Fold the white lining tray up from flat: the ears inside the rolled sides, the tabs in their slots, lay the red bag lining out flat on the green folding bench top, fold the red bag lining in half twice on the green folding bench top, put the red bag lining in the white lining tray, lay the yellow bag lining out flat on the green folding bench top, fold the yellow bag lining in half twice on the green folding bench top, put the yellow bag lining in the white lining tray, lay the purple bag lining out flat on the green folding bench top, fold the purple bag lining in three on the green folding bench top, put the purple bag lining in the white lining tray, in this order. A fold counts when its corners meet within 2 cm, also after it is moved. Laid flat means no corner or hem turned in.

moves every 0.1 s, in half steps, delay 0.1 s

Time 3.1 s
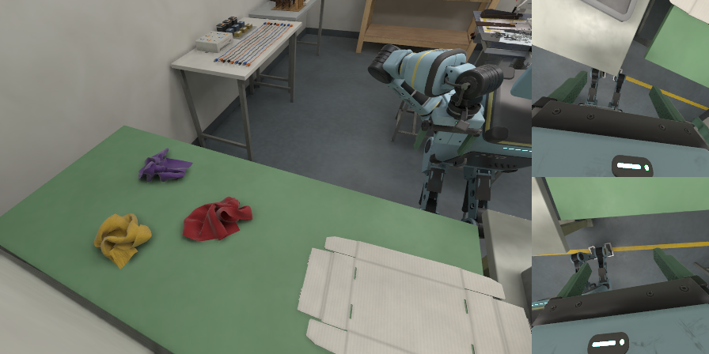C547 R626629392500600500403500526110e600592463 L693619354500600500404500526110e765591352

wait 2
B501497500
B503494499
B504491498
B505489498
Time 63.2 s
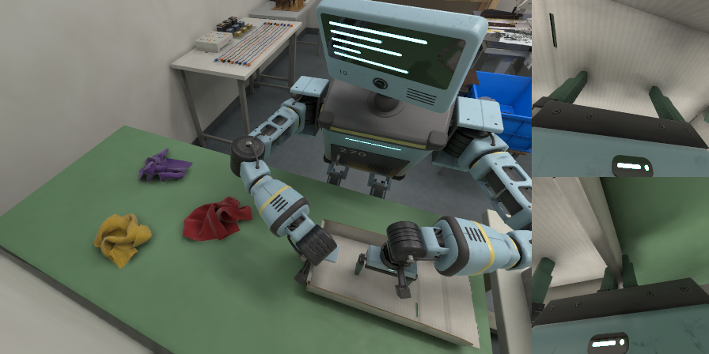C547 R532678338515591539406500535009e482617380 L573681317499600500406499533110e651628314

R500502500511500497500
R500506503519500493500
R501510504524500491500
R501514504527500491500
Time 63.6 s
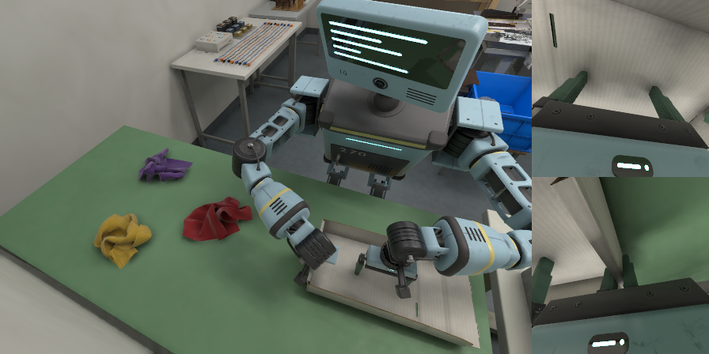C547 R532678338517588544406500535009e483618379 L573681317499600500406499533110e650628314

R500516503527500491500e527524485
R500520503527500491500e530526482
R500522503527500491500
R499526501526500489500
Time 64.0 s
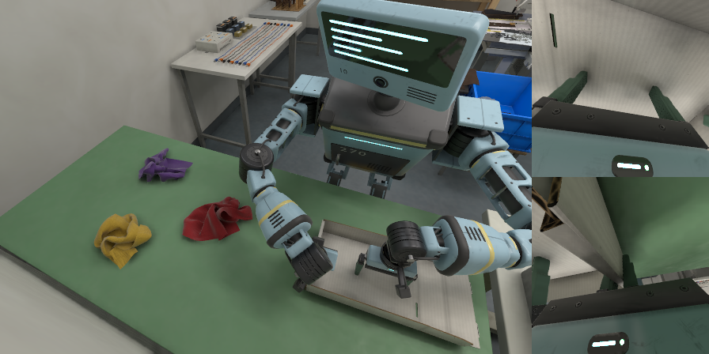C547 R532677339521579558406500535010e488621376 L573681317499600500406499533110e650628314

R497526503527500488500
hold
R497528503527500491500
hold
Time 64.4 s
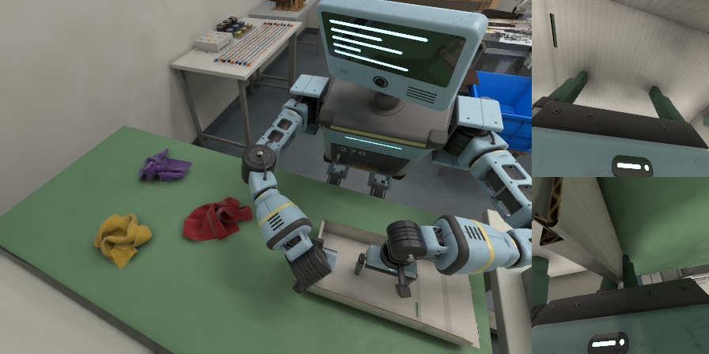C547 R532677340523577560406501535009e489622375 L573681317499600499406499533110e650628314

hold
R499524501524500494490 L501502499
R496520501521500494500 L504480499503500497460
R494514503519500493500 L510442499501500499460
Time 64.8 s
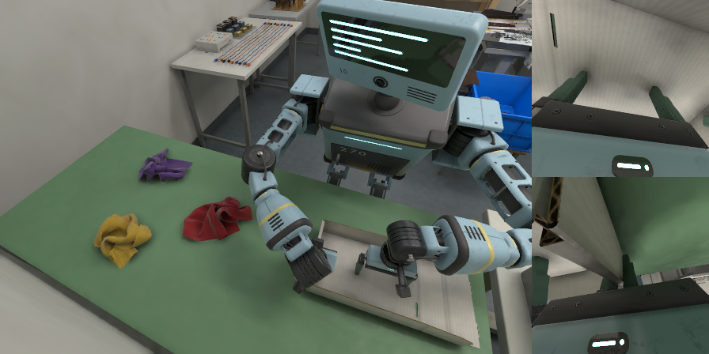C547 R532677339522577560406500535009e489622375 L573681317499600500406500533110e650628314

R490510510514500495500 L521412502501500499460e518450499
R476508515511502497500 L535406508501500499460e530446502
R466506519510504499500 L549416517501500499460
R471508516 L563442532504500499460
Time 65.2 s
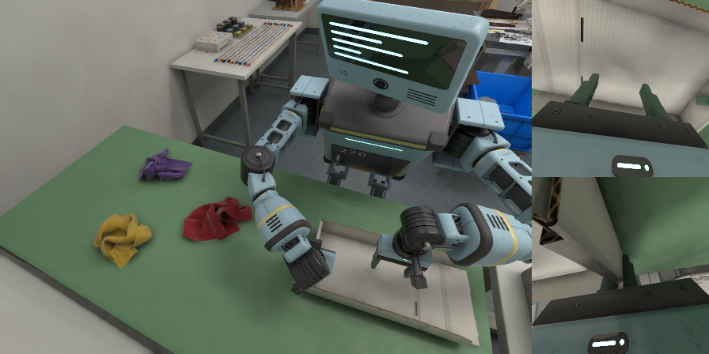C547 R529677340522576561406500534009e486622377 L579663319500600501406500533059e657618314

R483508511507502499540 L576470546507500496460
R493508507506502500540 L586492553510502496463
R497510503501502501540 L590502558510502496500
R499510501491502505540 L589510562510502496500e581502528
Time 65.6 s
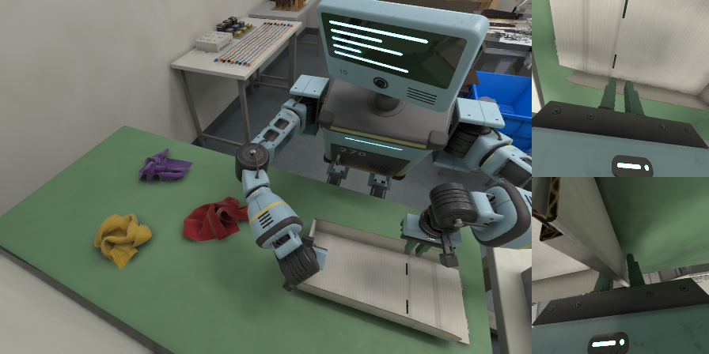C547 R526677341522577560406500534037e484621378 L596657329502600505406500534001e673617318

R497508500480502508540 L582516558510502496500
R496502496471500510540e473472520 L561540541507502496500
R499498490464500515533 L539566524506500497500
R502502487460500516500 L521578508
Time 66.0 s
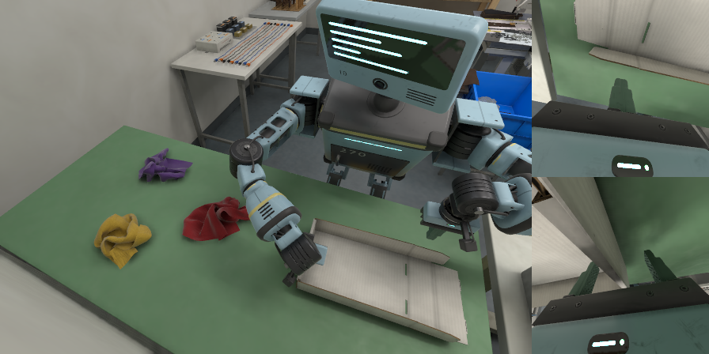C547 R525678340516587546406499535095e479616382 L611663339504599510406500535000e686621324

R503504486458500517500 L508572500
R506504483457500519500 L501546499
R510504482457500519500e491466514 L499520499
R517504484467500515500 L500506500
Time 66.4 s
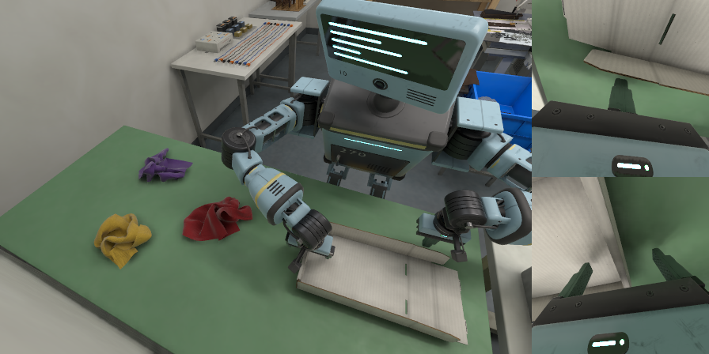C547 R527678337504599516406498535106e475610386 L613675339504599512406500535000e687626325

R526506484477500511500
R530512485 L501502499
R530516488
R523524489500500500500
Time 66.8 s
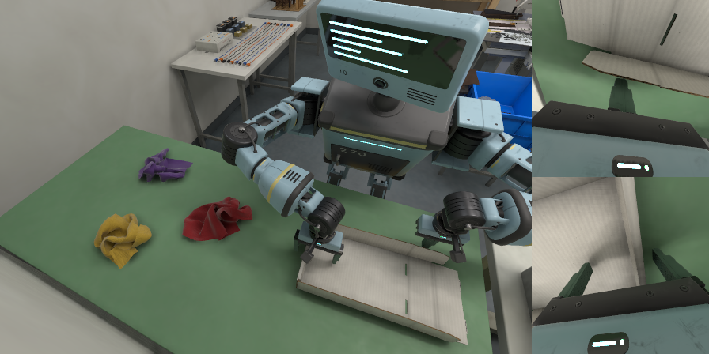C547 R532680334498600502406497535106e478609383 L613676339504599512406500535000e688626325

R514526495
R507518499
hold
hold
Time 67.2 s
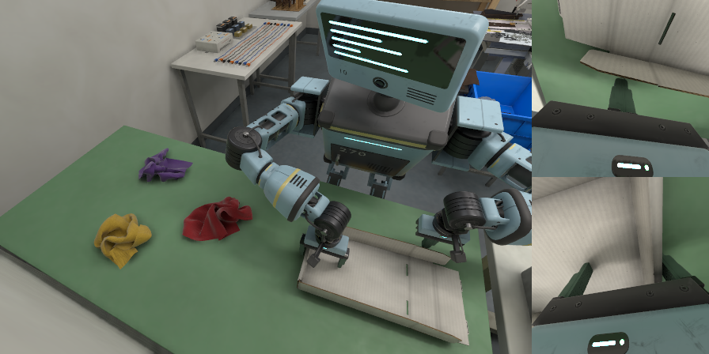C547 R535682333499600501407499535105e479611382 L613676339504599511406500535000e688626325

hold
hold
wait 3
R501520501 L500500494
R501524501 L502502487
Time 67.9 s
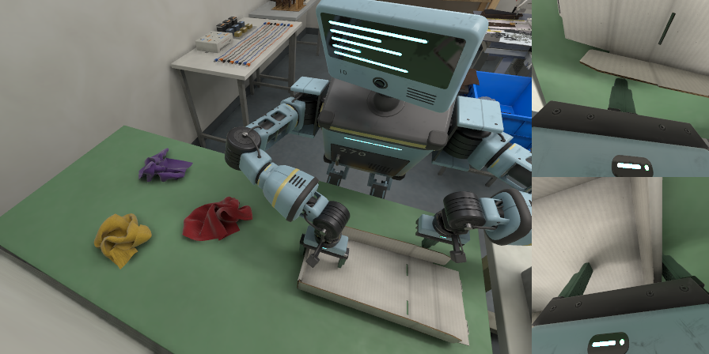C547 R535682333500600501407500535105e479611383 L613676339504599512406500535000e688626325

R501526501 L500502467496500501500
L493500446490500504500
L477492431486500505500
L460486428484500507500
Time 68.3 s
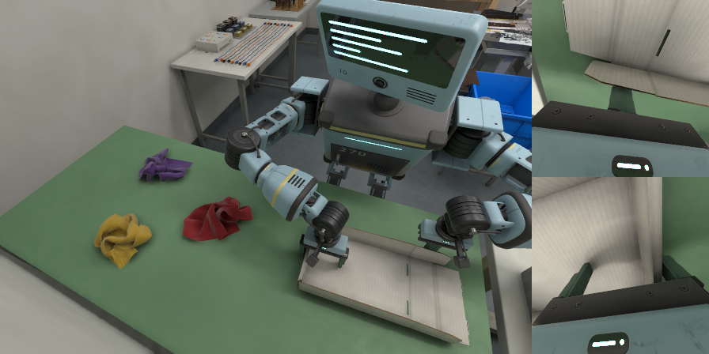C547 R535683333501600500407501535105e479611383 L612675332503600507406500535000e687626325

L438486440487500504500e446490472
L425490461e430490467
L418496489e420496468
L419500513e419500472
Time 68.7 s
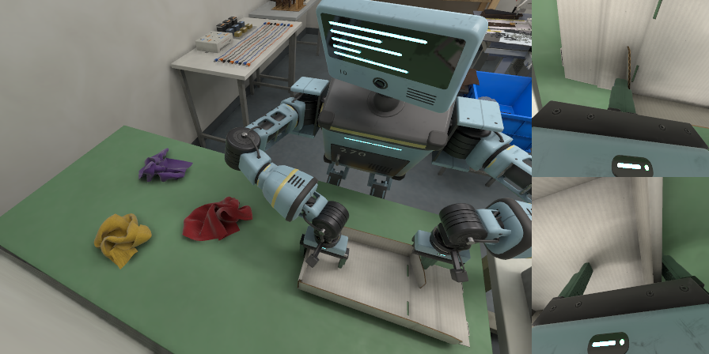C547 R535683333501600500407501536105e479611383 L599673321501600500406501535000e673624318

L431504538
L448504552
L469504554
L484502548
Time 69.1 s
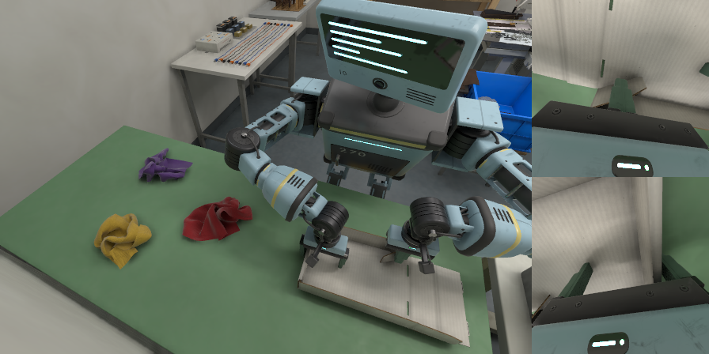C547 R535683333501600500407501536105e478612383 L585673330501600500406501535000e660625315

L495496524
L501488499
L511474468
L520458443
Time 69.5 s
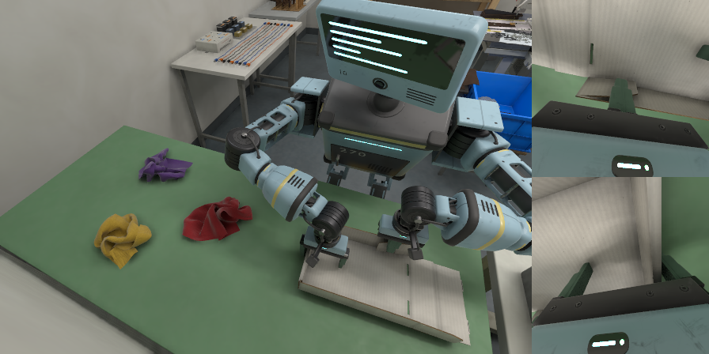C547 R535683333502600500406501535106e479612383 L585671334501600500406501535000e660624315

L527444433
L530438430
L522454421e522474506
L508476407e508482503
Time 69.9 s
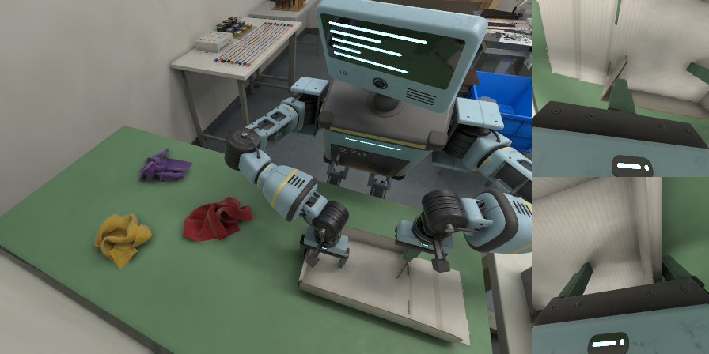C547 R535683333501600500406501535106e479612383 L590659320500600500406500535000e667618316

L497494395
L493502391
L490506388
L490506388
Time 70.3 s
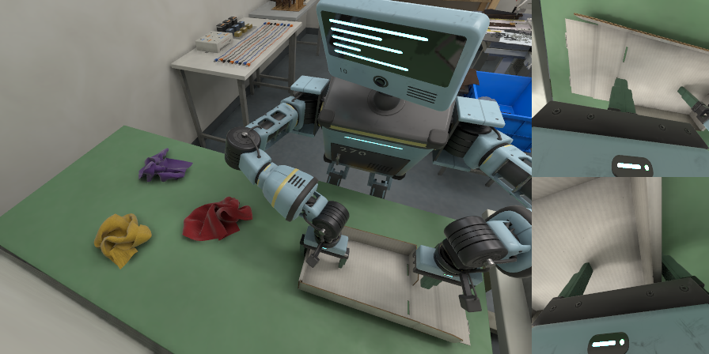C547 R535683333501600500406501535106e479611383 L590657298500600500406500535000e663618315

L490510391
L491520404
L493546432e468510495
L500572462e490524498
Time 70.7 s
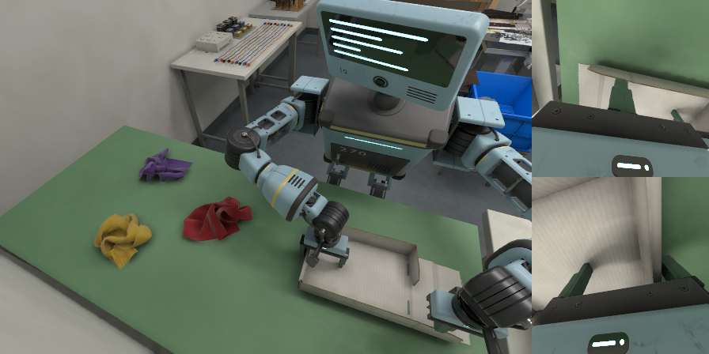C547 R535683333501600500406501535106e479611383 L588660277500600500406500535000e654619314

L513582493e518534502
L522572518
L530540543
L528508564
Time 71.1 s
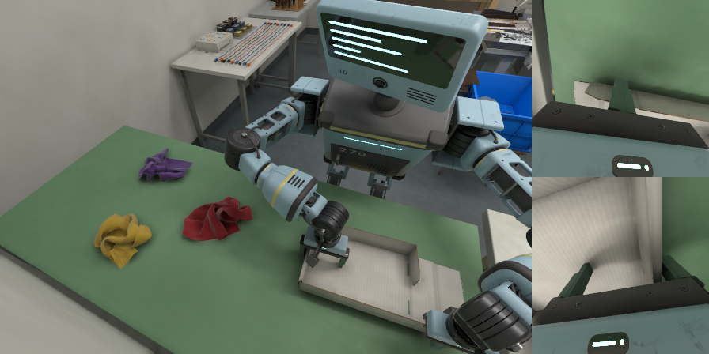C547 R535683333502600500406502535105e479611383 L591674276500600500406500535000e658624314

L513490575
L491488578
L464490573e489492497
L443496559
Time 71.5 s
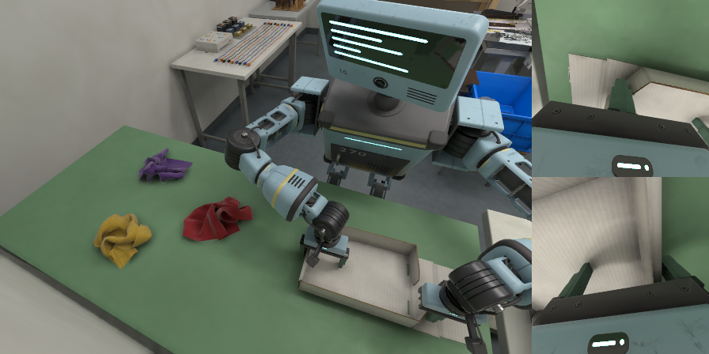C547 R535683333501600500406501535105e479611383 L593673292500600499406501535000e666625316

L428500535
L420504512
L425506491
L438504476
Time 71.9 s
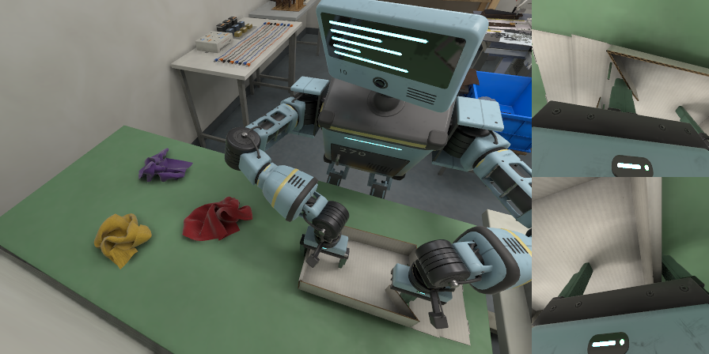C547 R535683333501600500406501535106e479611383 L577673300501600500406501535000e651625314

L457502472
L475498477
L503488497
L529476514e535482500
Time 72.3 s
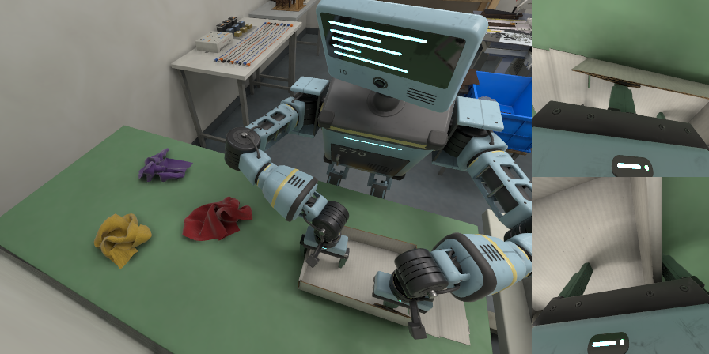C547 R535683333502600500406502535106e479611383 L570673296501600500406501535000e644625314

L552458523
L564442522
L573440508
L582450491
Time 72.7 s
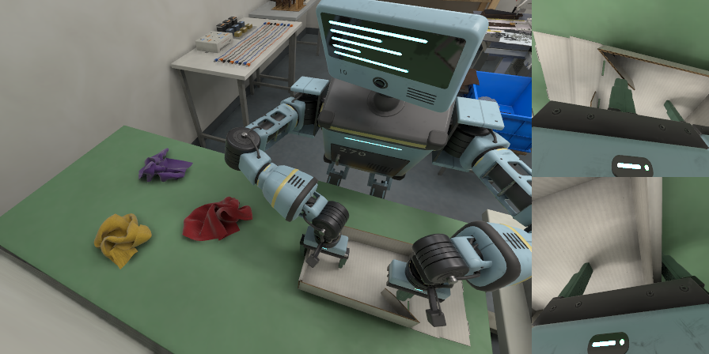C547 R535683333501600500406501535106e479611383 L581662301500600499406500535000e658619314

L593468479
L600486472
L604500473e587498528
L604512479e587502534
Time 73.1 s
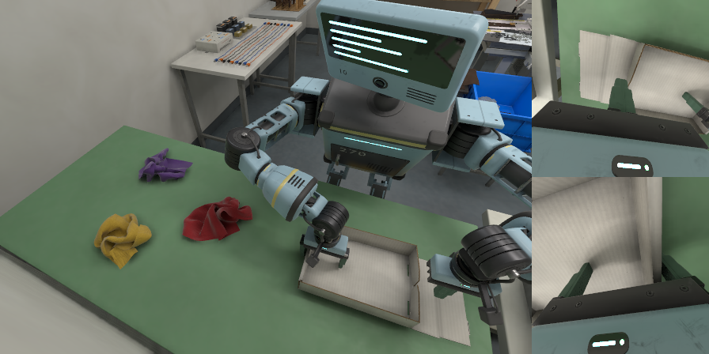C547 R535683333502600500406502535106e479611383 L601656297500600499406500535000e676618319

L599528492e582510538
L592544504
L575562506
L556576504
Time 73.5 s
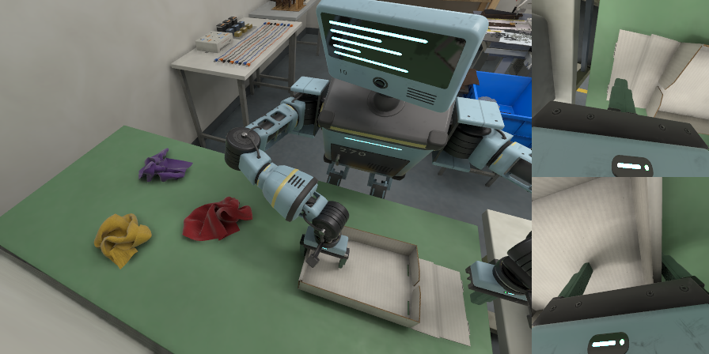C547 R535683333501600500406501535106e479611383 L622663296500600499406500535000e693622328

L532578502
L513568499
L503552497
L500536497
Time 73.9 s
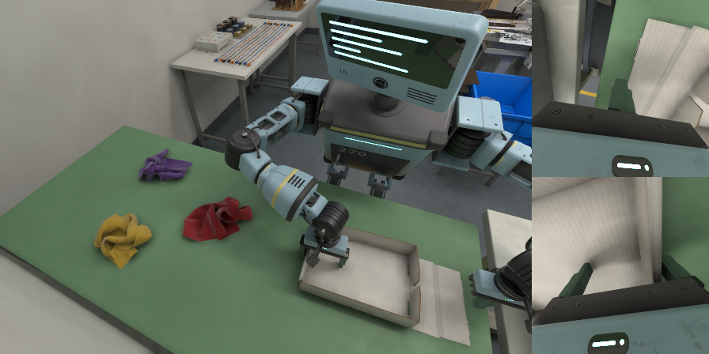C547 R535683333501600500406501535106e479611383 L628678297500600500406500535000e697626331

L499520499
L499510499
L500504497
L500502497
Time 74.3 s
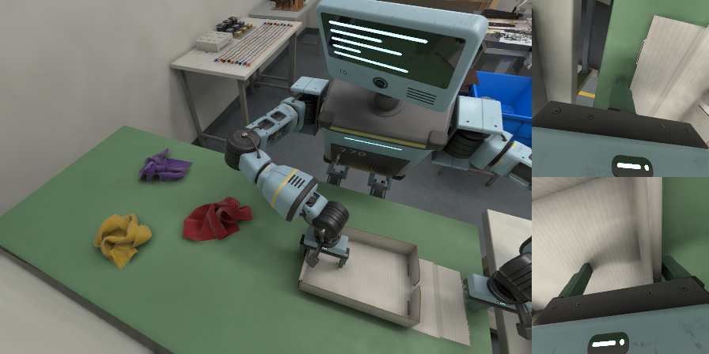C547 R535683333501600500406501535106e479611383 L627682297500600499406500535000e697627331

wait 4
L499504496
hold
hold
L497504497
L494504497
L490504498
L489502500
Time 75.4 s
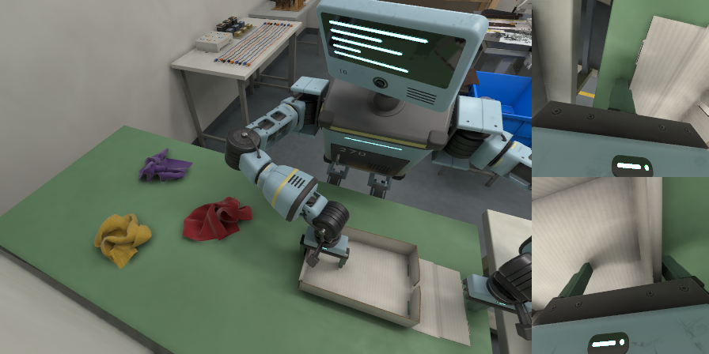C547 R535683333501600500406501535106e479611383 L627682297501600499406501535000e696627331

L486502502
L486502502
hold
L490502501501502501500
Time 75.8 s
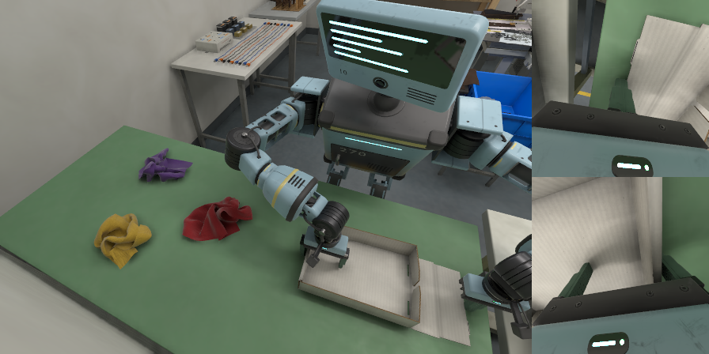C547 R535683333501600500406501535105e479611383 L625682297501600499406501535000e695628330

L490502501503502503500
L490500501
L490498501504500507500
L490494501504500510500
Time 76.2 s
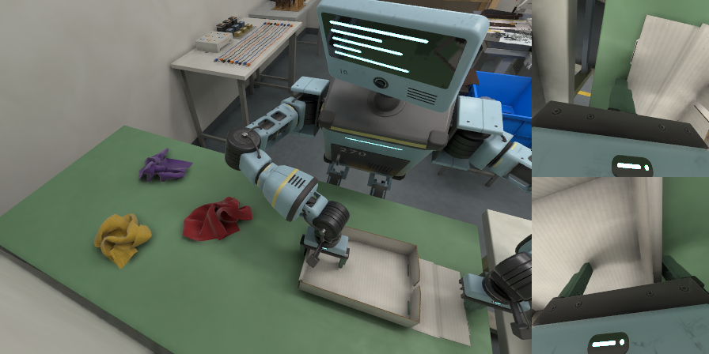C547 R535683333501600500406501535105e479611383 L625682297500600500406500535000e695628330

L490490501505500514500
L490488501507502516500
L489486503507502519500e511490509
L489486503507500519500
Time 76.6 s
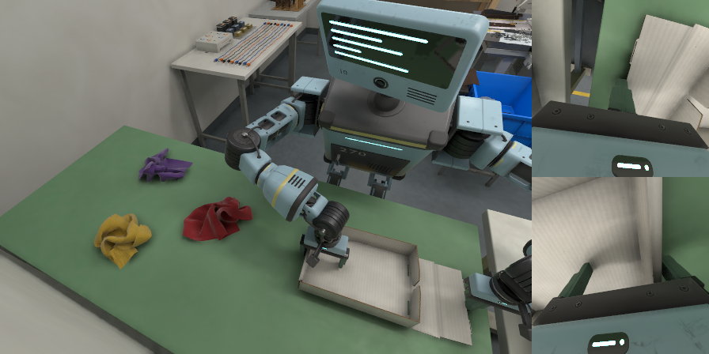C547 R535683333501600500406501535106e479611383 L625680297492600503407492535000e697627331

L486484502506500521500
L486484502509502524500
L482484504512502527500
L480488505510500529500
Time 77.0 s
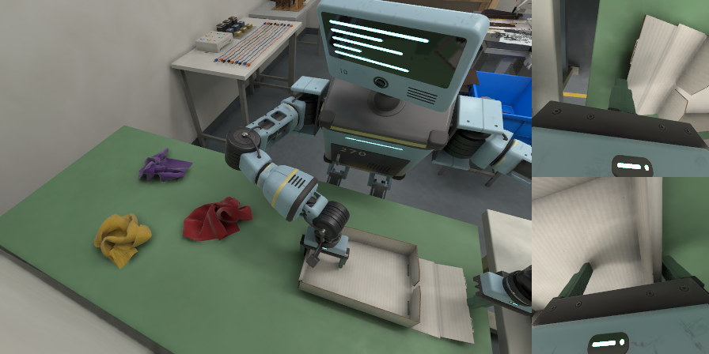C547 R535683333501600500406501535105e479611383 L624676297478597508409476534000e701626334

L476490506509500527500
L471494508508502523500
L466502510505502514500
L460508513
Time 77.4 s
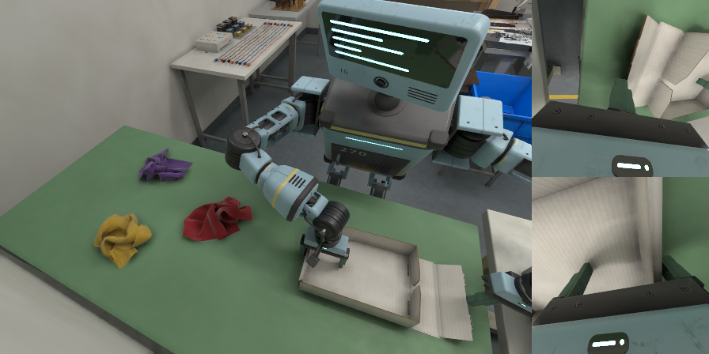C547 R535683333501600500406501535105e479611383 L621673299462592514414460532000e703627337

L461512512501500504500
L469510510
L471506510
L471500510501502499500
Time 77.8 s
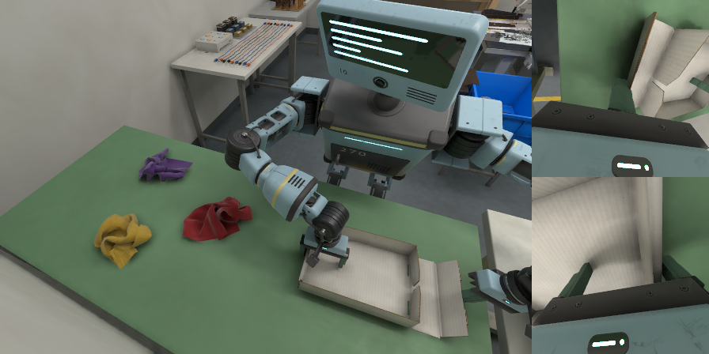C547 R535683333501600500406501535105e479611383 L615674301461591514415458532000e702628335

L473490509500502497500
L470478512499502496500
L467470512497500491500
L470466512495500483517e465482472
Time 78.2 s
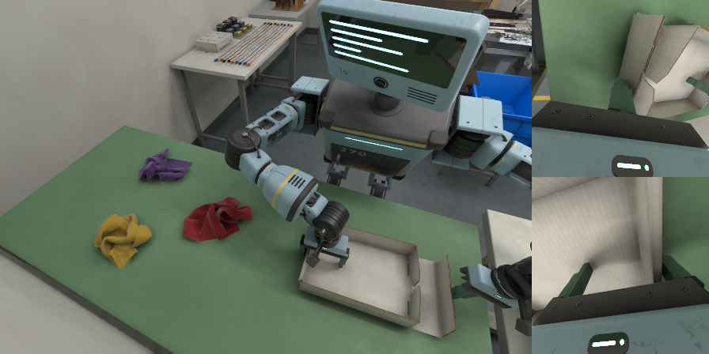C547 R535683333501600500406501535106e479611383 L609670303465593512413463533000e697627331

L469468510492502477500e454476466
L467470512491502473527
L467476512491500470500
L469482510490500469510
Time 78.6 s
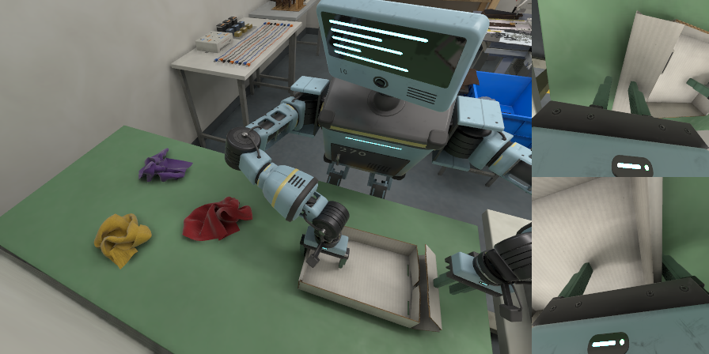C547 R535683333501600500406501535106e479611383 L603663305484598506408483534032e685622324

L476490506491502473500
L484498504492502480500
L493502501496500490500
hold
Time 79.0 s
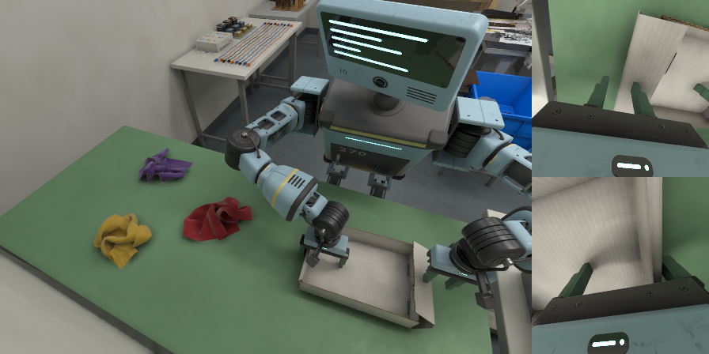C547 R535683333501600500406501535106e479611383 L600661307498600500406498535040e677619320

hold
L493508501500500497500
L484512504500500497496
L479514506
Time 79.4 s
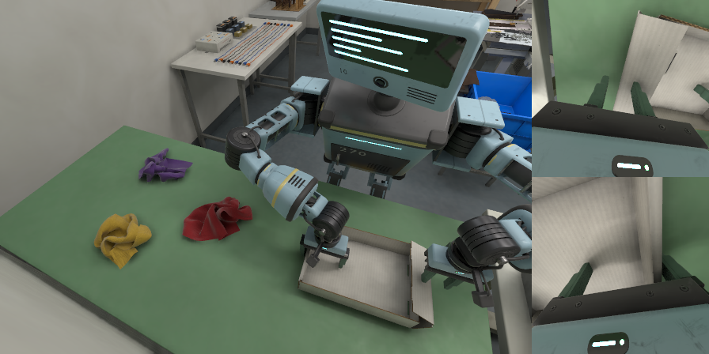C547 R535683333501600500406501535106e479611383 L598662307499600500406499535036e674619319

L477516508500500497497
L477518508
L479520506
L483518505
